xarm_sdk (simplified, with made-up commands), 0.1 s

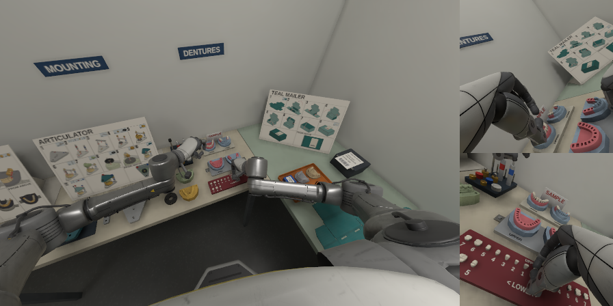R 556 -137 853, 0 14 -99, 99 11 2, 0, tips 18 42 122, 19 59 124, 7 47 76, -11 44 67. L 645 1 981, 43 -37 -82, -62 54 -57, 0, tips 18 -39 122, 19 -63 124, 7 -47 80, -11 -43 71. Base. Head -12 48. Camera 132 -17 1527, 65 -14 -75, -21 -98 0
right.set_servo_cartesian([555.5, -136.8, 852.8, 178.9, -8.0, 96.5])
right.set_gripper_position(0)
right.move_thumb(18.3, 41.9, 121.8)
right.move_index(19.4, 59.4, 123.6)
right.move_middle(6.9, 47.3, 76.0)
right.move_ring(-10.7, 44.4, 66.7)
left.set_servo_cartesian([644.9, 1.3, 981.1, -145.3, 0.1, -131.0])
left.set_gripper_position(0)
left.move_thumb(17.8, -39.1, 122.4)
left.move_index(18.9, -62.7, 123.8)
left.move_middle(6.9, -47.0, 80.3)
left.move_ring(-10.9, -43.5, 71.5)
base.move(0.0, 0.0, 0.0)
head.move(-12.4, 48.3)

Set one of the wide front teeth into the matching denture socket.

right.set_servo_cartesian([555.5, -136.8, 853.9, 179.0, -8.0, 96.5])
right.move_thumb(18.2, 43.8, 121.4)
right.move_index(19.6, 57.8, 123.1)
right.move_middle(6.8, 47.2, 76.5)
right.move_ring(-10.7, 43.9, 67.3)
left.set_servo_cartesian([645.0, 1.3, 981.1, -145.4, 0.1, -131.0])
left.move_thumb(17.4, -38.8, 122.9)
left.move_index(18.3, -62.4, 124.0)
left.move_middle(6.8, -47.0, 80.3)
left.move_ring(-10.6, -43.5, 72.1)
base.move(0.0, 0.1, 0.0)
